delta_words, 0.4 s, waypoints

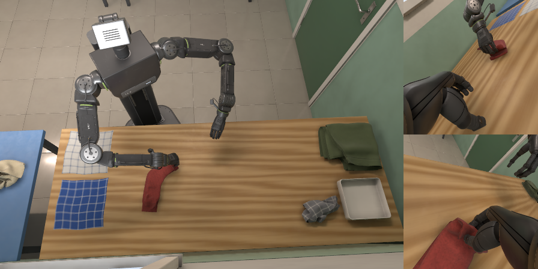R -172 1394 409, -15 98 -10, 82 18 54, 0, tips 14 37 102, 18 50 105, 4 50 104, -11 46 103, -23 48 92. L 70 1315 559, -6 99 -13, 38 14 91, 52, tips 12 -7 105, 18 -71 105, 3 -72 105, -11 -72 102, -23 -72 92. Base. Camera 2217, 0 92 38, 100 0 0

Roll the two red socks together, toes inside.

R left 3 up 5 near 2 tipaway 2 tipright 4 close 1t501506498i500493498m500497499r500500500l500499500 L right 0 tipaway 0 close 1t500499500i500500500m500501500r500500500l499497499 B500500500
